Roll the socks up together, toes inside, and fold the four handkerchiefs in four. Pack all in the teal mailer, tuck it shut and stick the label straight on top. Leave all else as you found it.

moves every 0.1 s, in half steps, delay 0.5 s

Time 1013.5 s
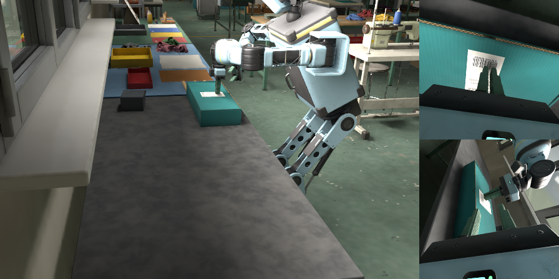C523 R530645794467510406480402497040e565607913 L513657757497600500518500402005e547598687

hold
hold
L500502500
L500506500
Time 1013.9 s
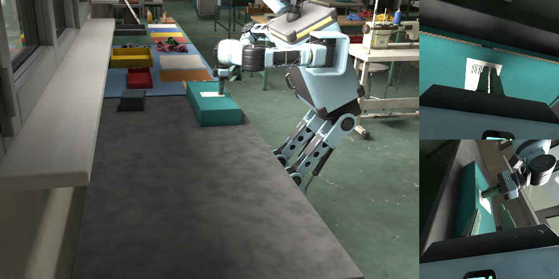C523 R530645794467510406480402497040e565607913 L516658757497600500518500402005e547598686

L500508500
L500508500
L500510500
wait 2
L500510500498500499512
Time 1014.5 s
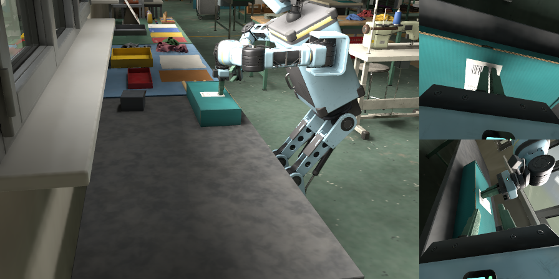C523 R530645794467510406480402497040e565607913 L516659757497600500518500402005e547599686

L500508500
hold
hold
L499508502500500500512
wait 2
